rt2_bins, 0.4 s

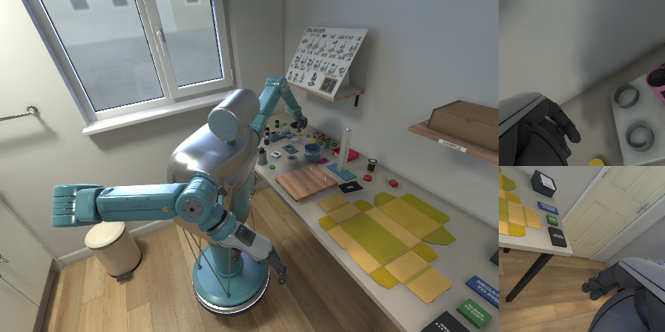R 382 -385 1042, 0 0 -100, 100 0 0, 96, tips 15 -12 123, 21 106 124, 4 106 125. L 241 806 796, -6 2 -100, -29 -96 0, 20, tips 17 -22 107, 17 -71 107, 6 -43 74. Base. Camera 524 -662 1541, -36 74 -57, 92 38 -9

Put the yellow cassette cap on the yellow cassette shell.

0 128 128 128 128 128 128 0 128 128 128 128 128 128 128 128 128 121 130 119 126 118 162 201 128 128 128 128 128 128 128 128 128 128 128 128
